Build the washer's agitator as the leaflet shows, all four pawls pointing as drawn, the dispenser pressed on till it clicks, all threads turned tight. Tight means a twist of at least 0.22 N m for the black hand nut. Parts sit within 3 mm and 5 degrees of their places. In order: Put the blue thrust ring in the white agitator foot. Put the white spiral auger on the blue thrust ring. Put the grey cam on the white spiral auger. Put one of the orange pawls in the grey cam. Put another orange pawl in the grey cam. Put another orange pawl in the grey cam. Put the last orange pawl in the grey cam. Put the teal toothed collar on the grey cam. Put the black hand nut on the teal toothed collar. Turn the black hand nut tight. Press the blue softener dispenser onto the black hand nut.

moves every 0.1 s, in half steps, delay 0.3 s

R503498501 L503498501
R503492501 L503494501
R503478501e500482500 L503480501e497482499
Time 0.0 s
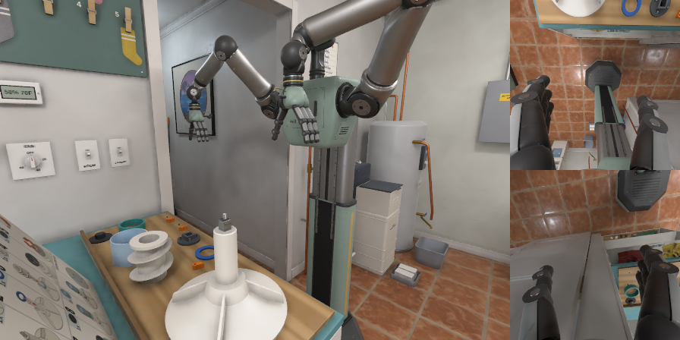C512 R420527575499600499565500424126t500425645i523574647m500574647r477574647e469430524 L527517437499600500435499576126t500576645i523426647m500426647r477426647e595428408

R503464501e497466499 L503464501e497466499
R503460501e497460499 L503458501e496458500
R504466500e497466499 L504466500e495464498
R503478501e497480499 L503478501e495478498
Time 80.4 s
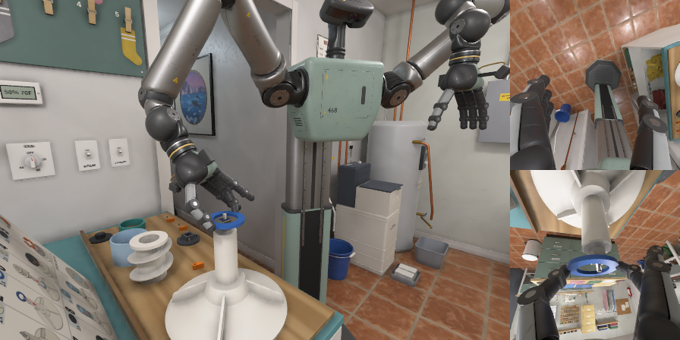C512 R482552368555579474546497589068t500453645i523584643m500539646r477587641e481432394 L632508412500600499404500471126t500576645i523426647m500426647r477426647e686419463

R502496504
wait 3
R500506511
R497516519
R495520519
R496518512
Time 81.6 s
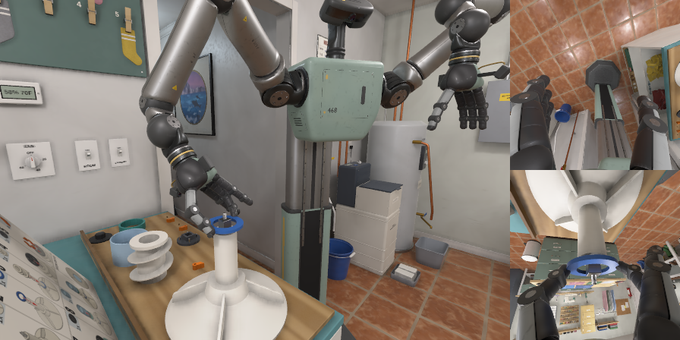C512 R481557371555579474546497589068t500453645i523584643m500539646r477587641e479435393 L632508413500600499404500471126t500576645i523426647m500426647r477426647e686419463

R502536504
R501548502
R501554502
R501554502498502501500
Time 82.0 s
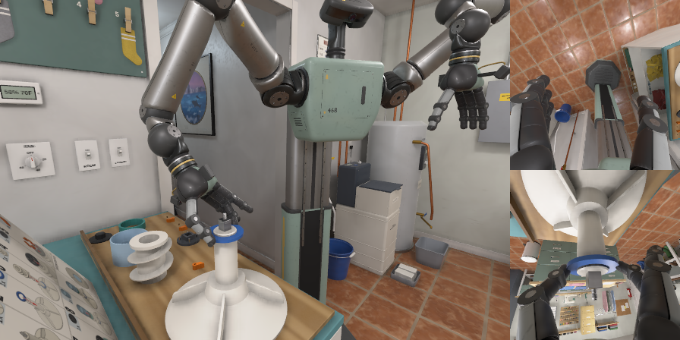C512 R481562371555579474546497589068t500453645i523584643m500539646r477587641e476439392 L632508413500600499404500471126t500576645i523426647m500426647r477426647e686419463

R502556504
R502554504
R502546504
R501536502
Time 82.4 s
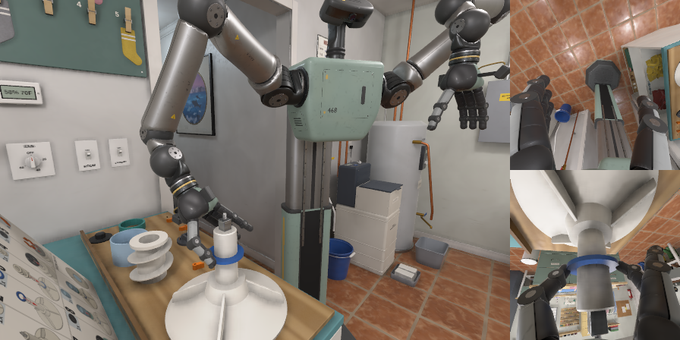C512 R481575371555579474546498589068t500453645i523584643m500539646r477587641e472448390 L632508412500600499404500471126t500576645i523426647m500426647r477426647e686419463

R501526502
R502518504
R502510504
hold
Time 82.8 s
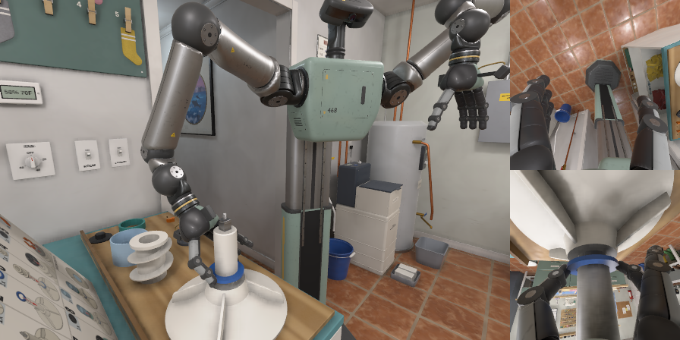C512 R481585371555579474546498589068t500453645i523584643m500539646r477587641e468458389 L632508413500600499404500471126t500576645i523426647m500426647r477426647e686419463

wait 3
R501500502t500508500i500502499m500489499
R501502502t500501500i500501500m500499500r500501500
R502502504t500499500m500501500
Rt500499500
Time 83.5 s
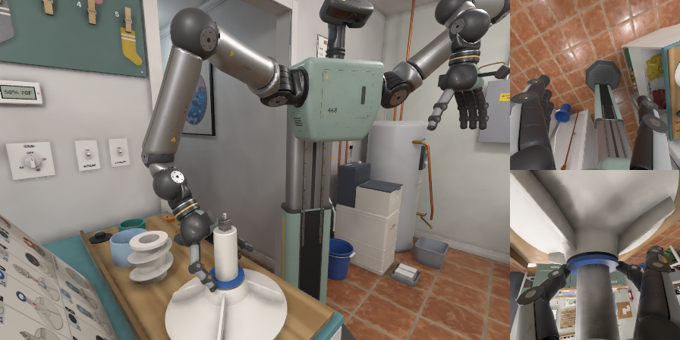C512 R481587371555579474546498589068t500453645i523584643m500539646r477587641e468460389 L632508413500600499404500471126t500576645i523426647m500426647r477426647e686419463

Rt500499500i500499500m500501500
Rt500499500i500501500m500501500
R500498504t500495500i500503498m500506500r500503498
R498494505t500491500i500511493m500513500r500509494
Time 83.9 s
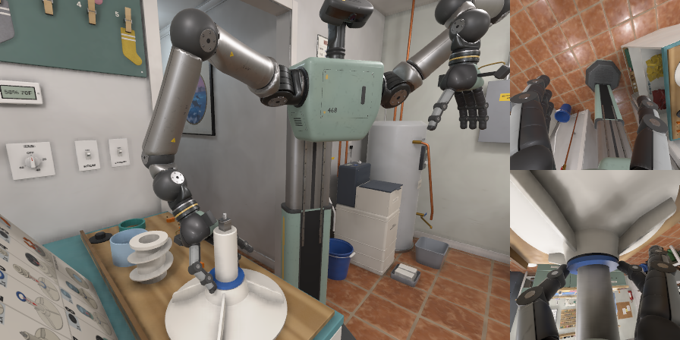C512 R481587371555579473546498589072t500451645i523585643m500541647r477587641e467460389 L632508413500600499404500471126t500576645i523426647m500426647r477426647e686419463

R490480508t500487500i500511492m500513500r500511492e491486510
R479466513t500493500i500510493m500508500r500509493e494476511
R468456518t500498500r500505495
R460448523t500502500i500505496r500504497
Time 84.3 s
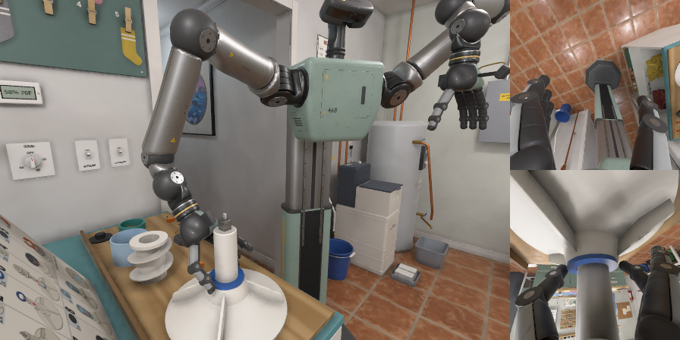C512 R481587372555579473546498589082t500447645i523588641m500547647r477591639e467460389 L632508412500600499404500471126t500576645i523426647m500426647r477426647e686419463

R443444530t500503500i500504496
R430444536501496502500t500501500i500504496m500501500r500505495
R432460535500484520500t500496500m500505500r500504496
R437478531497470538500t500492500i500506495m500508500
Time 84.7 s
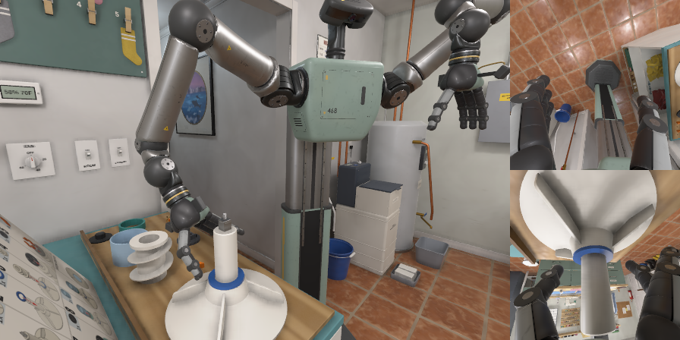C512 R474578375554580473546498589095t500442645i523597634m500555647r477597634e466454392 L632508413500600499404500471126t500576645i523426647m500426647r477426647e686419463

R432488529498460546500t500490500m500510500r500502498
R421490533503456549500t500489500i500506494m500511500
R416490537505456548500i500503497
R412492539509456546500i500502498r500502498
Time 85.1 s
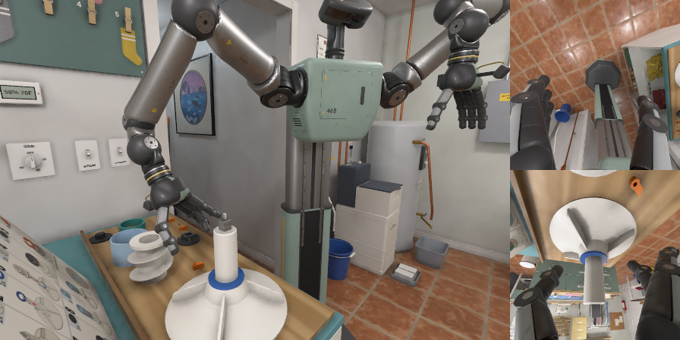C512 R459570382545586478536505593102t500439645i523597634m500559647r477598633e470448392 L631508413500600499404500471126t500576645i523426647m500426647r477426647e686419463

R421494535511458541500i500502498
R436498529511462537500
R461514521507476523500i500504497r500504497
R483526511
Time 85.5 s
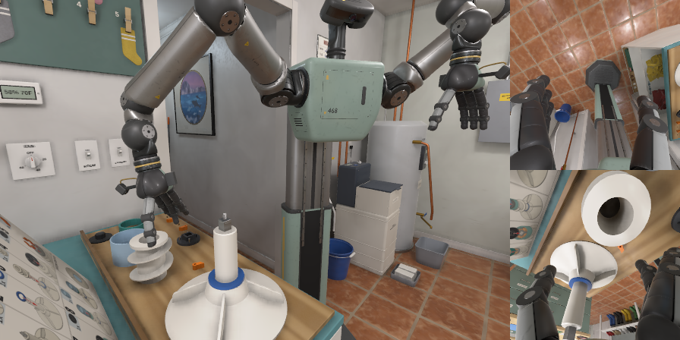C512 R440569390517598493500507600123t500429645i523600631m500570647r477597634e483450384 L632508412500600499404500471126t500576645i523426647m500426647r477426647e686419463

R493520505i500502498
Rr500504496
Rr500504496
R503498503
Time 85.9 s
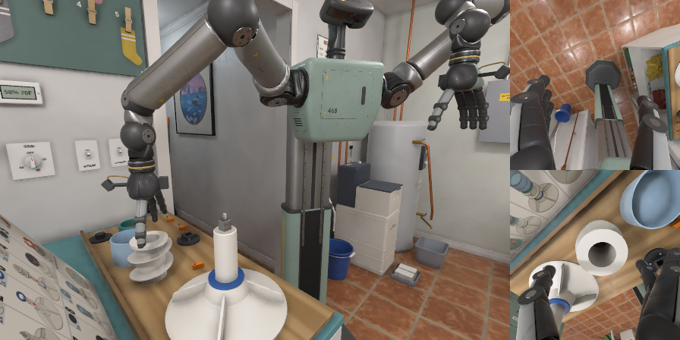C512 R430572394500600500481500598124t500428645i523602630m500570647r477598634e488456380 L632508412500600499404500471126t500576645i523426647m500426647r477426647e686419463

Rr500502498
hold
Rr500504497
Rt500499500i500496503r500501499
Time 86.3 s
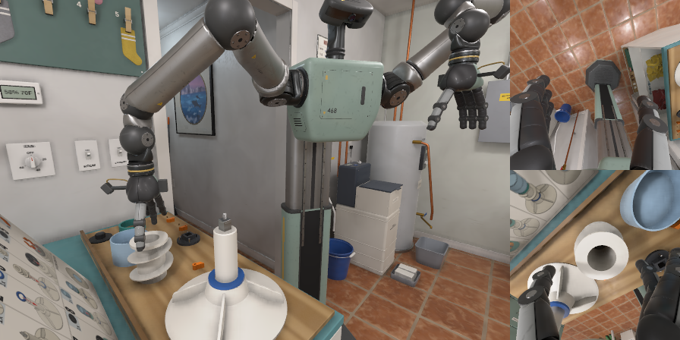C512 R430573394500600500481500598124t500428645i523602629m500570647r477599633e487457380 L632508413500600499404500471126t500576645i523426647m500426647r477426647e686419463

Rt500498500i500487510m500502500r500492506
Rt500497500i500479514m500503500r500481512
Rt500497500i500477513m500503500r500478512
Rr500483508
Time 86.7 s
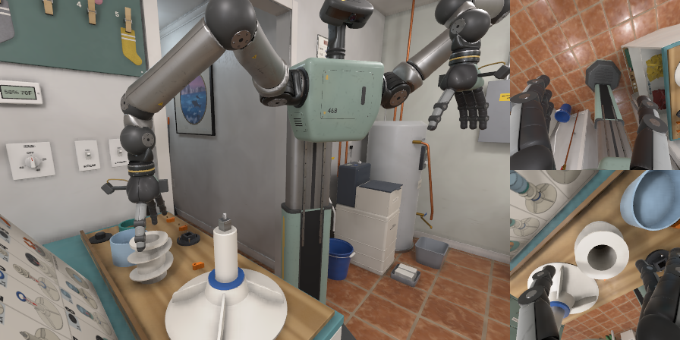C512 R430573394500600500481500598124t500428645i523601630m500570647r477600632e487457380 L632508412500600499404500471126t500576645i523426647m500426647r477426647e686419463

Ri500491504r500491504
hold
hold
R496512512t500502500i500498500m500498500r500498500
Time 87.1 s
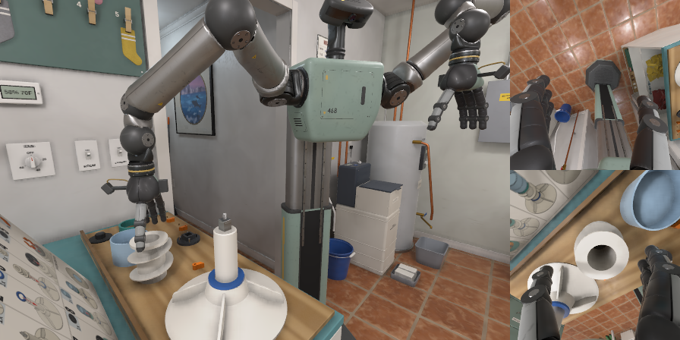C512 R430573394500600500481500598126t500424645i523577645m500574647r477578645e487457380 L632508413500600499404500471126t500576645i523426647m500426647r477426647e686419463

R493526520t500506500i500494500m500495500r500494500e480512504
R494530518t500508500i500492500m500492500r500492500e480514504
R498528510t500510500i500490500m500491500r500490500e489518500
R502518504t500506501i500499500m500501500r500499500
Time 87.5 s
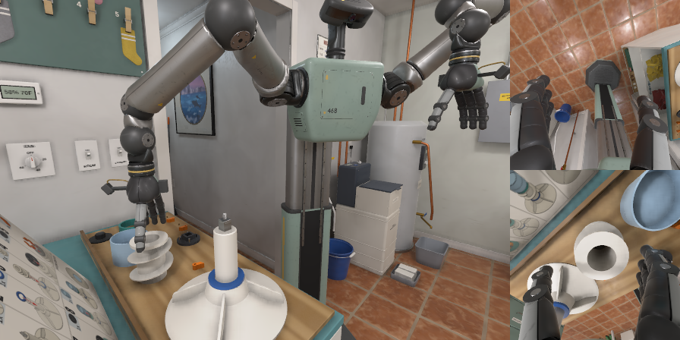C512 R429574395500600500481500598126t500425645i523574647m500573647r477574647e487458380 L632508413500600499404500471126t500576645i523426647m500426647r477426647e686419463

R502504504t500509502i500496501m500496501r500496501
Rt500498500i500498500m500498500r500498500
Rt500500499i500496500r500496500
Rt500501498i500497499m500498499r500497499
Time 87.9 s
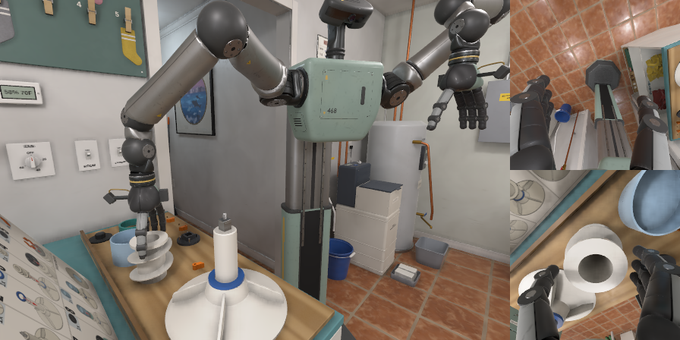C512 R428580397500600500481500598112t500435646i523564647m500565647r477564647e483461381 L631508413500600499404500471126t500576645i523426647m500426647r477426647e686419463

Ri500497499m500498499r500497499
Rt500503499i500496499m500497499r500496499
Rt500503500i500495500m500496500r500495500
Rt500503500i500494500m500495500r500494500
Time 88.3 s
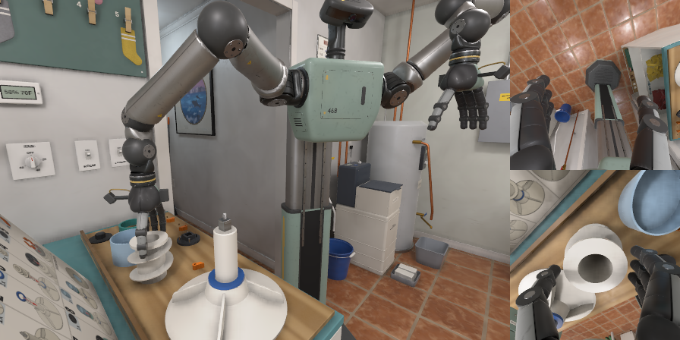C512 R429580397500600500481500598107t500437645i523560647m500562647r477560647e483461381 L632508413500600499404500471126t500576645i523426647m500426647r477426647e686419463

Rt500504500i500494500m500495500r500494500
Rt500504500i500494500m500495500r500494500
Rt500504500i500494500m500495500r500494500
Rt500504500i500494500m500495500r500494500
Rt500504500i500494500m500495500r500494500
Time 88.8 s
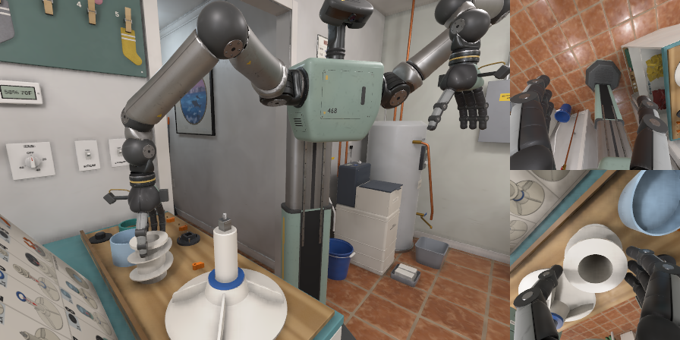C512 R429580397500600500481500598098t500441645i523553646m500556647r477553646e483461381 L632508412500600499404500471126t500576645i523426647m500426647r477426647e686419463

Rt500505500i500494500m500499500r500494500
Rt500505500i500500501m500501500r500495500
R503498501t500501500i500501500r500495500
Rt500508500i500495500m500495500r500496500
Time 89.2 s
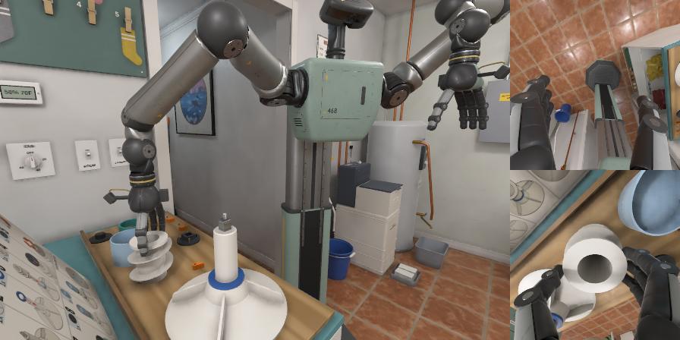C512 R428580397500600500481500598089t500445645i523547646m500551646r477546646e483461381 L632508413500600499404500471126t500576645i523426647m500426647r477426647e686419463

Rt500519499i500487499m500489500r500491499
Rt500530498i500482499m500484500r500485499
Rt500529497m500484500r500485499
Rt500531496i500481498m500483499r500483498
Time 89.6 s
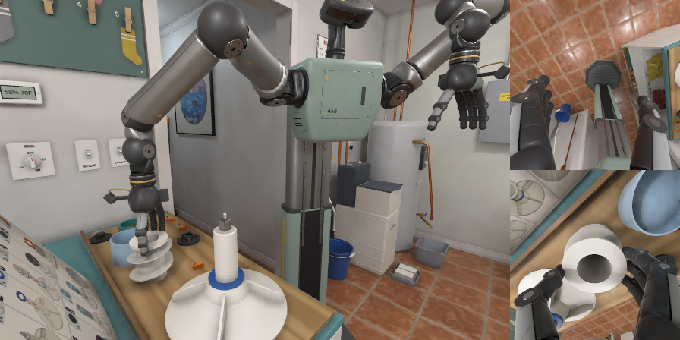C512 R429580397500600500481500598085t500448645i523546646m500550646r477543646e483461381 L632508413500600499404500471126t500576645i523426647m500426647r477426647e686419463

Ri500481498
Rm500483499
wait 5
R501480502
R503462501
R507454501500494500500
R515454500500486500500
R525454498500468500500
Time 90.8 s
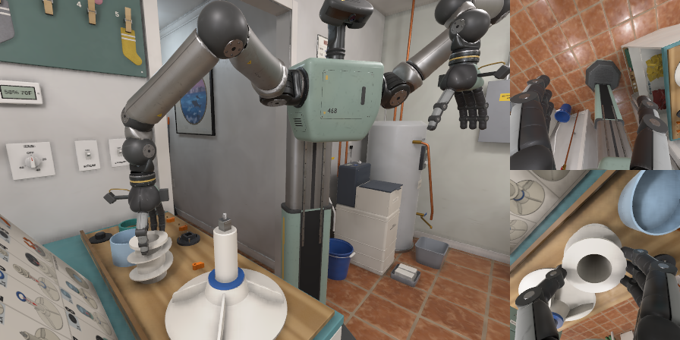C512 R429579397500600500481500598082t500449645i523545647m500549646r477542646e484460381 L632508412500600499404500471126t500576645i523426647m500426647r477426647e686419463

R533452495500450500500
R537448495500440500500
R541442494500436500500
R543440493500436500500e559474497
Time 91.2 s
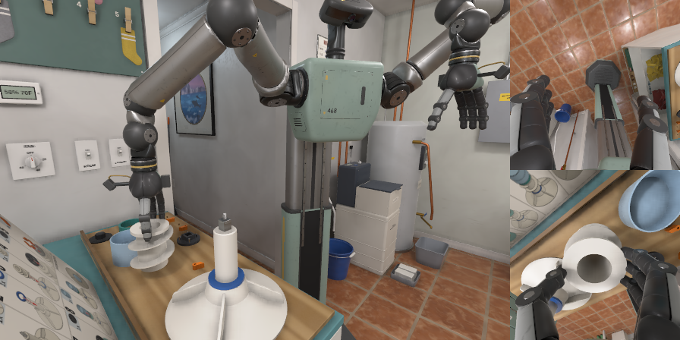C512 R431570396500600500469500595082t500449645i523545647m500549646r477542646e490455380 L632508413500600499404500471126t500576645i523426647m500426647r477426647e686419463

R545440494499436498500e558472499
R543442495501436497500e557474502
R543442493502436499500
R543440493500438500500
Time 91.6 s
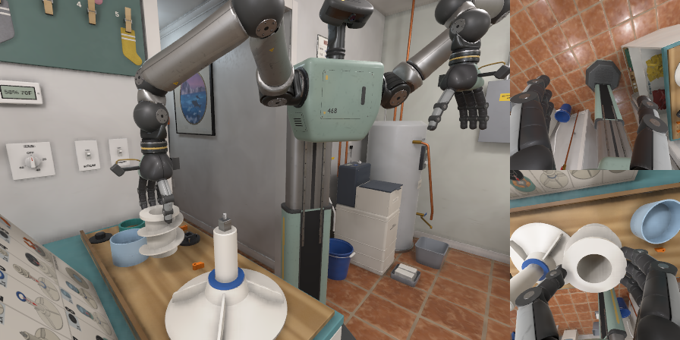C512 R440558394499600500430500571082t500449645i523545647m500549646r477542646e503451378 L632508412500600499404500471126t500576645i523426647m500426647r477426647e686419463

R543440493499436498500e555460516
R543440493499436498500e549446525
R543440493502436499500e554456525
R543440493502436499500e559470521
